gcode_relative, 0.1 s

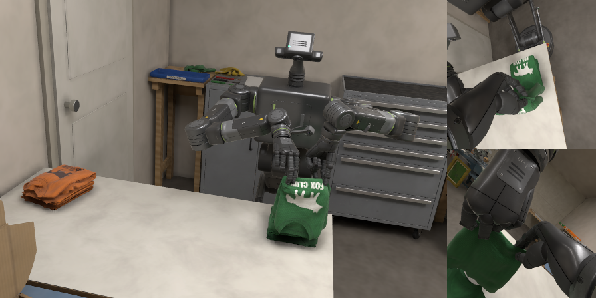R 554 56 997, 43 12 -90, 85 30 44, 2, tips 13 33 124, 25 48 125, 8 52 128, -10 43 56, -22 42 51. L 525 160 996, 43 12 -89, 78 45 44, 0, tips 17 -43 124, 24 -58 125, 1 -52 124, -10 -43 56, -22 -42 51. Base. Camera 1842 121 1590, -91 -20 -37, -24 97 7

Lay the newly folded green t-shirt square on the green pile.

T1 G91 G1 X-1.5 Y-0.9 Z-6.6 A0.3 B-0.4 C0.0 S0.4
T2 G91 G1 X-1.6 Y-1.1 Z-6.6
